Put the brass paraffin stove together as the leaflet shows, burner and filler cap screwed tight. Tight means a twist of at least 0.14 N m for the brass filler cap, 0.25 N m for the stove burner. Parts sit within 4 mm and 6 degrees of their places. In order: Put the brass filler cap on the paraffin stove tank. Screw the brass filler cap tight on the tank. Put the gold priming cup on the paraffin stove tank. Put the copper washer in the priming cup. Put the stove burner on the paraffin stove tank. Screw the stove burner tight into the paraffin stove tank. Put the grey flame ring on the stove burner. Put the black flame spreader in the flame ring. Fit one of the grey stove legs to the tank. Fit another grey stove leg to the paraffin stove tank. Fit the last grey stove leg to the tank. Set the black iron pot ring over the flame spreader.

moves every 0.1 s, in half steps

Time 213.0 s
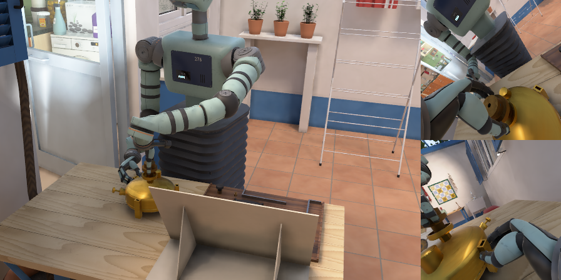C523 R439690588557536426421500439014t513525604i517551605m503552605e438673708 L455666570500600501509501400058t513496604i520426605m505425606e517612580

L501496503500496500500
Rt501521492i500486494 L501498503498470499500
L501498503498442499500
L502498501500430500500
L502496501502432501500
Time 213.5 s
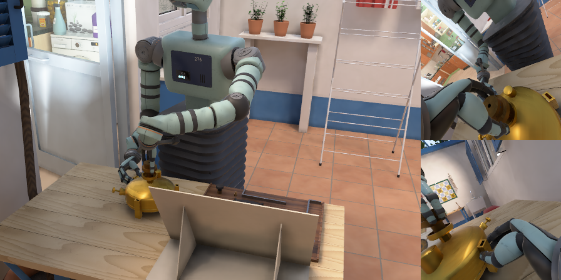C523 R439690588557536426421500439014t512525604i518551605m503552605e438673708 L455666570501600500544500410058t513496604i520426605m505425606e528614577

L501496503501456503500
hold
hold
L499498502500500500500
hold
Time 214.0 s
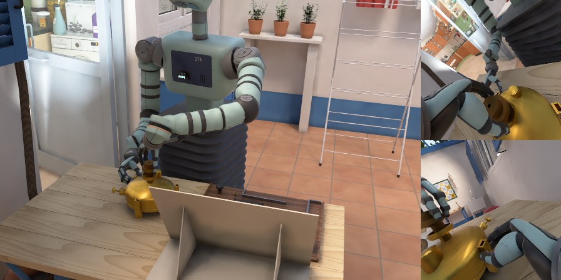C523 R439690588557536426421500439013t512525604i518551605m503552605e438673708 L455666570500600501560501420058t513496604i520426605m505425606e533615577

hold
Lt500497500i500503500m500503500
Lt500495500i500505500m500505500
Lt500495500i500505500
Lt500495500i500505500m500505500
Lt500501500i500505500m500505500
Li500505500m500505500
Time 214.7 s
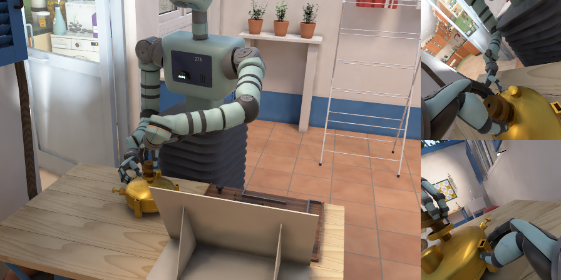C523 R439690588557536426421500439013t512525604i518551605m503552605e438673708 L455666570500600501560501420049t513493605i520432605m505431606e534615577

Lt500499500i500501500m500501500
Lt500489500i499503500m500503499
Lt501480498i499507499m500507498
Lt502475496i499510498m500510497
L501496503500502500500t502477496
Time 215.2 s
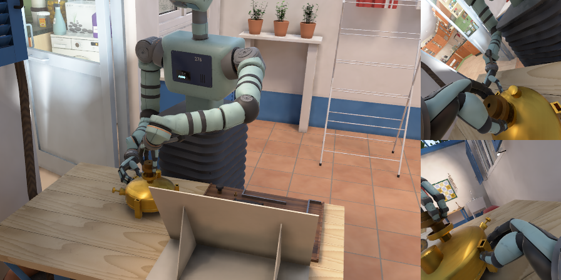C523 R439690588557536426421500439013t512525604i518551605m503552605e438673708 L455666570500600501560501420045t513491605i520433605m505433605e533615577

L501496503500516500500t502477496i499512498m500512497
L500496504500530500500
L500496504500536500500
L501496503500536500500
L503496504498538499500t496477496m501510498
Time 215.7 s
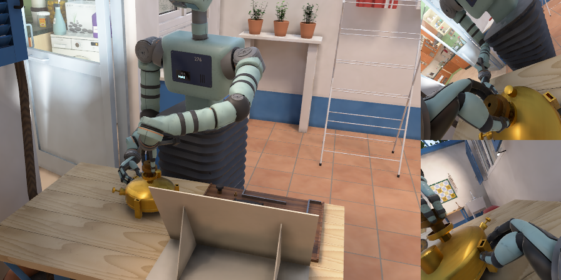C523 R439690588557536426421500439014t512525604i518551605m503552605e438673708 L455666570500600501536501407044t519490605i520432605m504434605e526615578

L503496504498538499500
Rt503522492m501493498 L503496504500538500500t492477496
L503496504500536500500
L503496504498524499500t491478495
hold
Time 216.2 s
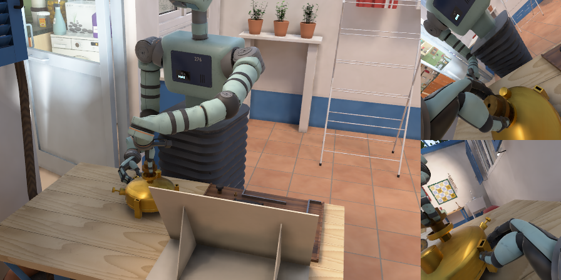C523 R439690588557536426421500439014t513525604i518551605m504552606e438673708 L455666570500600500510500401044t519490605i520433605m504434605e518613580

Lt489478495m502511497
hold
L501496503t492483497i500509499m501508498
Lt497494500i500503500m501503500
Lt501500500i500499500m500499500
